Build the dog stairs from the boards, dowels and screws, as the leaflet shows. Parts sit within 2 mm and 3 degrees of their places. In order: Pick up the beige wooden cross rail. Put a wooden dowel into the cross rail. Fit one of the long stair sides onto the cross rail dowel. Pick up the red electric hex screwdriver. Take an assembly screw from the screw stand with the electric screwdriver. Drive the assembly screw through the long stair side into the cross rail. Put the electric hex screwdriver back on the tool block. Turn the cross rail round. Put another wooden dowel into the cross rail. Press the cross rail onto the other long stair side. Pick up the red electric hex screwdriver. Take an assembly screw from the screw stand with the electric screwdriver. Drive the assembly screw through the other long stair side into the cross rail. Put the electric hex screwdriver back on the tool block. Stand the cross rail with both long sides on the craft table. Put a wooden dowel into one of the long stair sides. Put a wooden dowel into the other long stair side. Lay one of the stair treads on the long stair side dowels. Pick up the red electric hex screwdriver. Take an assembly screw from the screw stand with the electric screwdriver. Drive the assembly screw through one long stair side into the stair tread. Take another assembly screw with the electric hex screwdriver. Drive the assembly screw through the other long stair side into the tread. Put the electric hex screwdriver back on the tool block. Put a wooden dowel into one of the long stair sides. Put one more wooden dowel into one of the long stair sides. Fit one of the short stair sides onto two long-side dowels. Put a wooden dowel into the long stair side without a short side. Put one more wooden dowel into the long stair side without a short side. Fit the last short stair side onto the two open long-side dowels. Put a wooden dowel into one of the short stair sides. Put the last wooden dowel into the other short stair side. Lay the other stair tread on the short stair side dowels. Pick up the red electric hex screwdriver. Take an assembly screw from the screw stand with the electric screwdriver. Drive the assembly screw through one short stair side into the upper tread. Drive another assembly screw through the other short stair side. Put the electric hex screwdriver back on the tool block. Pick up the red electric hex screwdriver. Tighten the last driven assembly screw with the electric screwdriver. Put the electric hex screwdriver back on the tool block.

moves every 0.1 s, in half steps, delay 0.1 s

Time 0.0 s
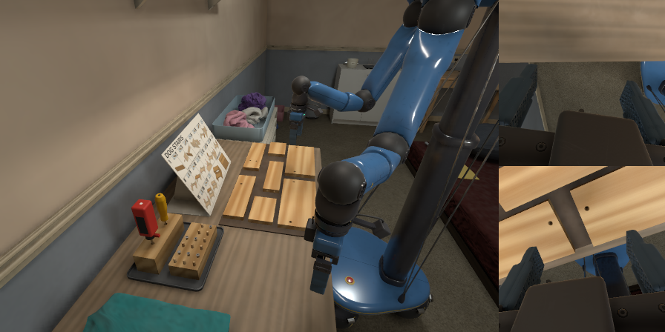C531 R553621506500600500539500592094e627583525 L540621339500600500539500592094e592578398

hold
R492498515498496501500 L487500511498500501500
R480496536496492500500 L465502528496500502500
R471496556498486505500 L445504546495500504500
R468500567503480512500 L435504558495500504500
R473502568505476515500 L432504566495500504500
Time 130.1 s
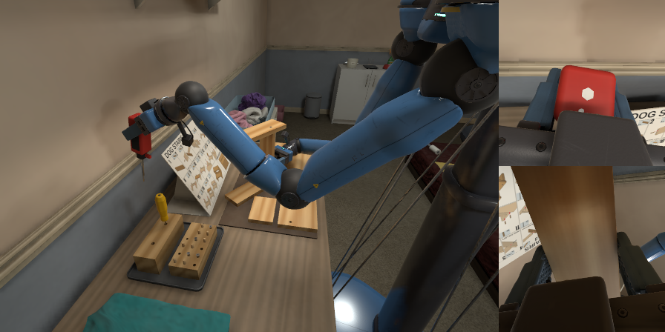C531 R519641490427501431569500427072e606608471 L419575410419551529535502594046e529591370

L498578430497486488500
L505580431498486486500
L511580435498486486500
L516580441498488486500
L514570460499492489500
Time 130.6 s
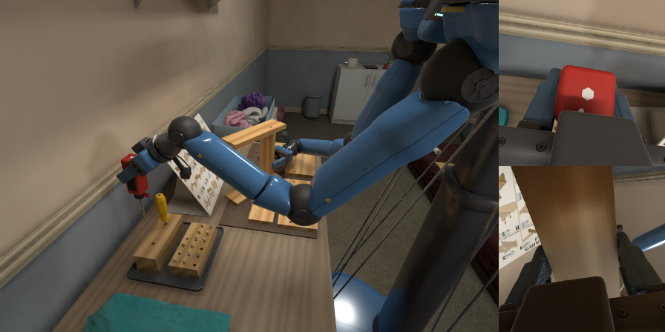C531 R519641490427501431569500427072e606608472 L419595393423560518523501597046e533596364

L508552480499496494500
L505528491
hold
hold
hold
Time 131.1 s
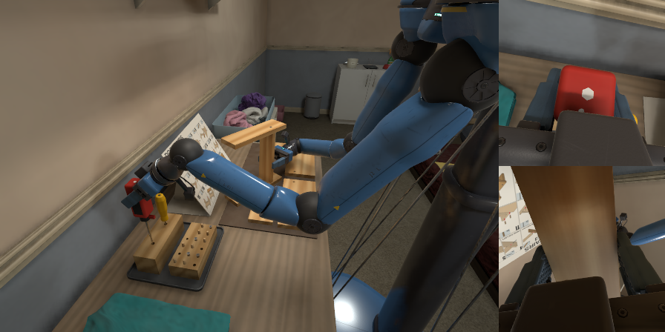C531 R519641490427501431569500427072e606608472 L421607387425565515520500598046e537599361

hold
L500506500
L500514500
L502518499
L502516499
L502516499
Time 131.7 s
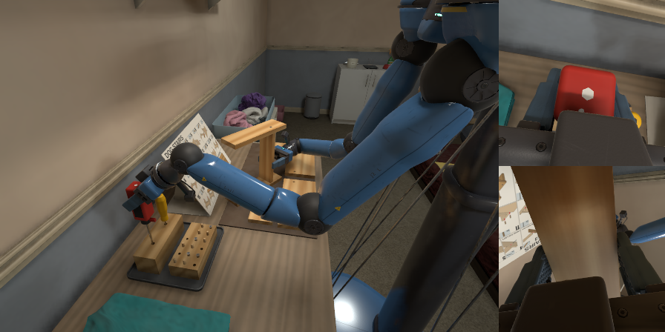C531 R519641490427501431569500427072e606608472 L421611387425565515520500598046e538599361

L500514500
L500508500
hold
L502498499
hold
L502498499
L502506499
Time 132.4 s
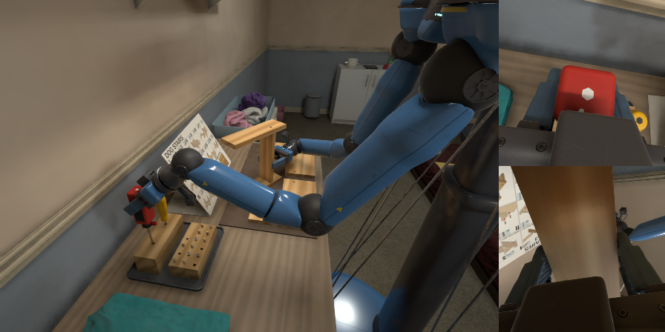C531 R519641490427501431569500427072e606608472 L421614387425565515520500598046e539600361

L502514499
L502520499
L502524499
L502530499
L502534499
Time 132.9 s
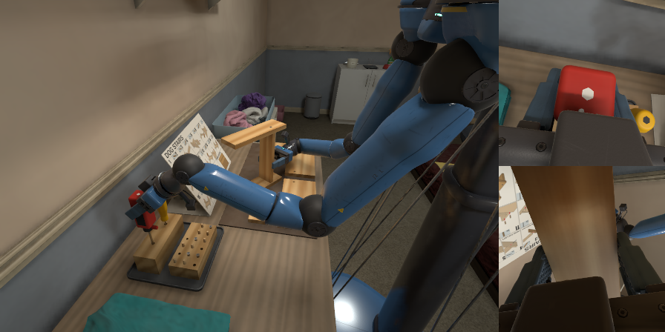C531 R519641490427501431569500427072e606608471 L421619387425565515520500598046e541601360

L502530499
L502522499
L502512499
hold
hold
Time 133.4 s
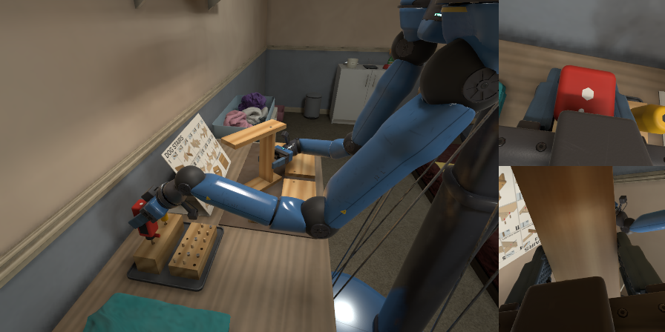C531 R519641490427501431569500427072e606608472 L421626386425565515520500598046e542601360

hold
L500498500500500500534
hold
hold
hold
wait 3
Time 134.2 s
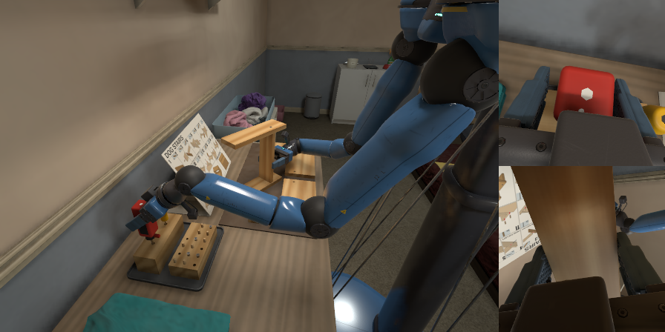C531 R519641490427501431569500427072e606608472 L421625387425565515520500598080e542601360

hold
hold
hold
R499474498
R499450498503500501500
R494442496508498512500
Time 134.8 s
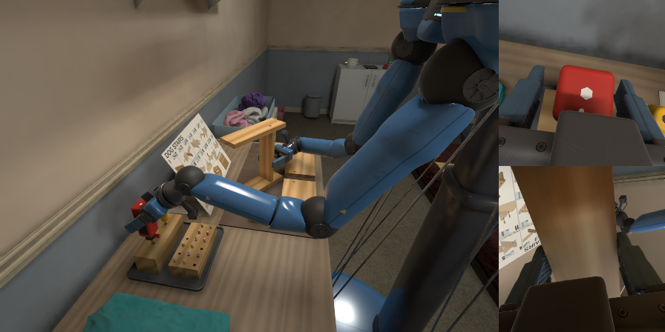C531 R519638490427503431569500427072e606609470 L421626387425565515520500598080e542601360

R490450494513496518500
R488464493519496522500
R485476492523498525500
R484480490524498526500
R486480489524496526500
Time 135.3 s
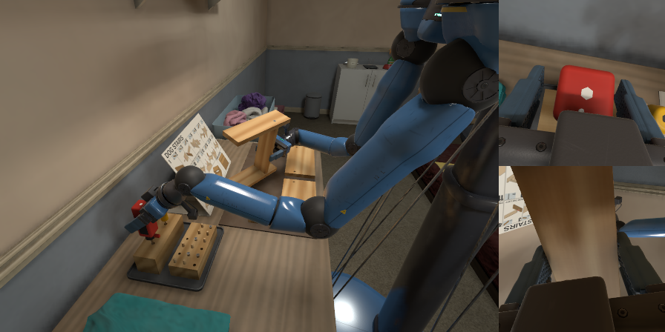C531 R515628488429504430568529433072e607609468 L421626387425565515520500598080e542601360

R488480488523496525500
R489478487523498525500
R489478487523498525500
R489478487523498525500
R489476487523498525500
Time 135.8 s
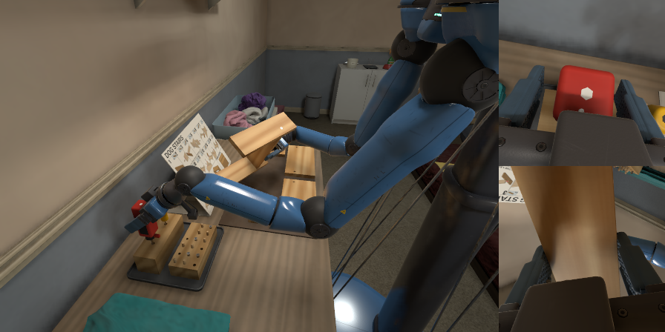C531 R512624485430506429561556444072e606609468 L421626387425565515520500598080e542601360

R489476487523496525500
R489478487523496525500
R489476487521498525500
R489476487520498524500
R489476487523498525500 L506496499
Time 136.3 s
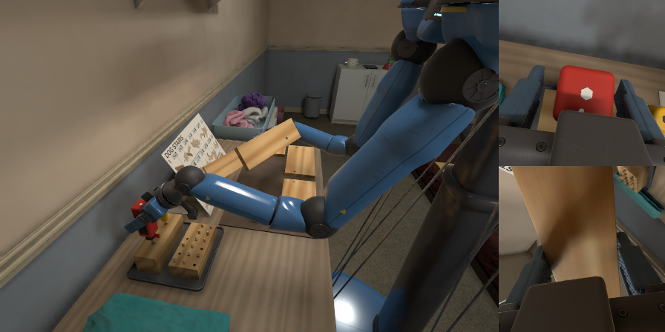C531 R508618481430508429545582465072e606609466 L421626387425565515520500598080e542601360

R490476489525498524500 L524480495
R490478489525496524500 L545462492
R489476487523496525500 L558450492
R489476487522498523500 L564450498500502500462
R490476489522498523500 L568458527501510497500
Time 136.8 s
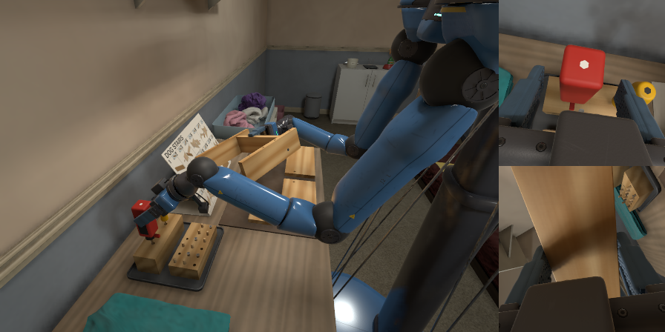C531 R505612478430511429525596490072e605609466 L433616385425565515520500598080e550605359

R488478488522496523500 L572468557503516492500
R486478489524496522500 L574474575503520492500
R485478492525498524500 L576478584503522492500
R485478492523498525500 L576480585505522491500
R486478489522496523500 L577478583505522491500
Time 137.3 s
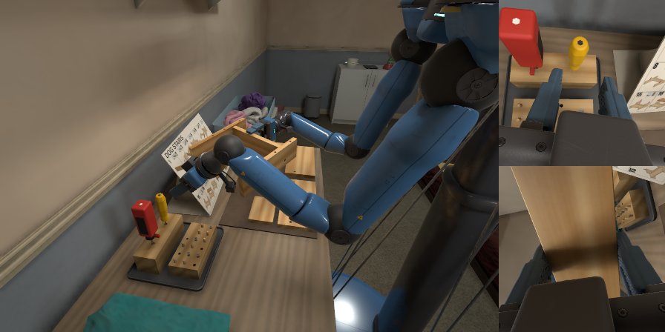C531 R500607475429514431504599517072e604609465 L453609405434569530537496593042e557607361

R486478489524496522500 L579478582504524489500
R484480490526496521500 L579476582504524489500
R482480491524498522500 L579476582505524491500
R483480493525498524500 L581476581505524491500
R485480492525496524500 L582474578505524491500
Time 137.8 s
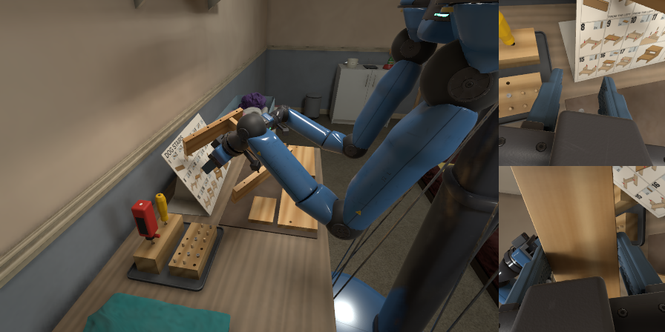C531 R496603472428518433483589542072e601609466 L474603427448573545555489583042e559607366

R483478493524496522500 L584472577505524491500
R483478493524498522500 L586474577505524491500
R483478493525498524500 L586476577505524491500
R485480492524496522500 L579478577505524491500
R485480492523496520500 L569486574503522492500
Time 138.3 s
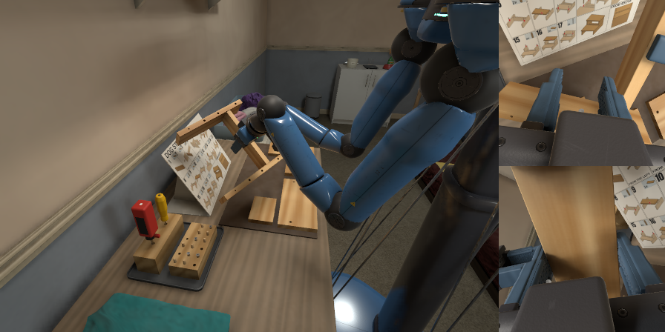C531 R491598471426520436466571561072e599608466 L494597446463574556569482570042e560606371

R488484493519498517500 L541508562501514493500
R491486495511498515500 L512524548503506496500
R496490497504500509500 L500520524
L500506504500502500500
R504496498499500503500
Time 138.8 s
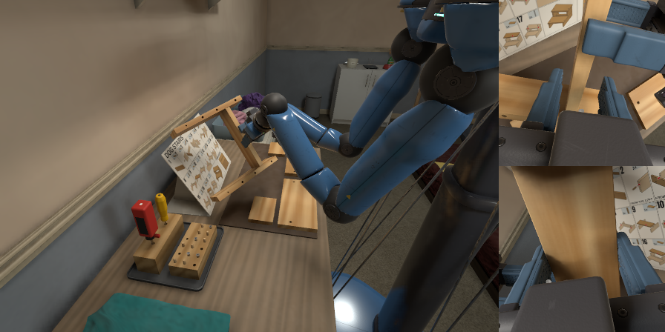C531 R488596470425521437458557570072e597608466 L501600458471575560574478563042e560605376

hold
hold
R500496500498500501500
R500496500 L499502503
L494514510
L489526519
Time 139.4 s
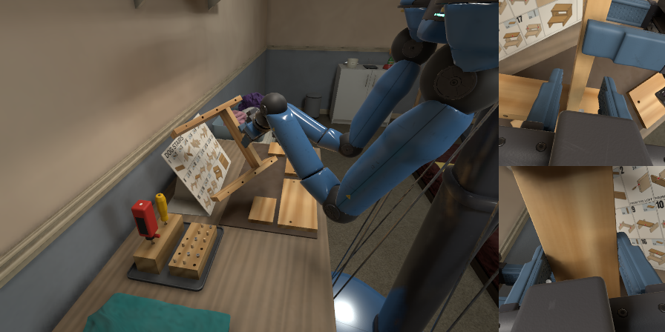C531 R488596470425521437457557570072e597608466 L501600459471575560575478563042e560605376

L489530523
L489528523
L489528523
L491526522
hold
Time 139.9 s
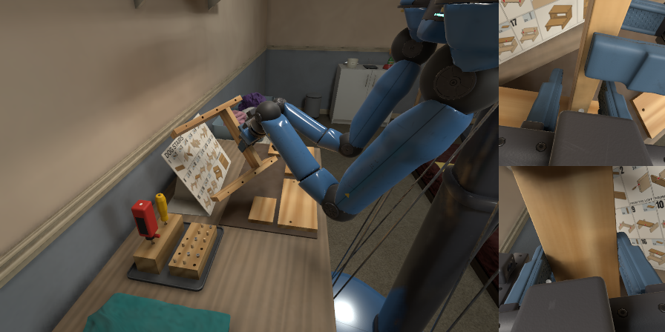C531 R488596470425521437458557570072e597608466 L498608465472575560575478563042e560604377

L501502502
hold
L502498499500500500460
L502498499500500500460
L500498500500500500460
hold
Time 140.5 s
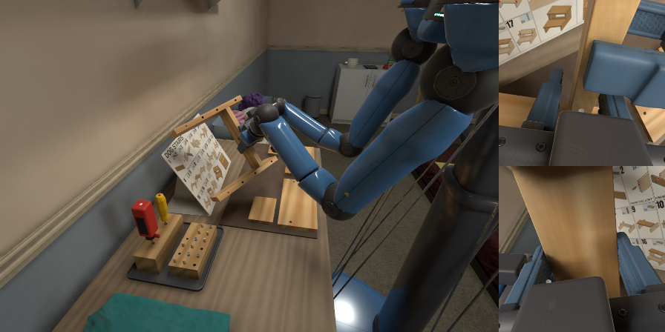C531 R488596469425521437457557570072e597608466 L497610466472575560575478563035e560604378

L501500497500500500472
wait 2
R502494499499500503500 L502498499
hold
R503496501
hold
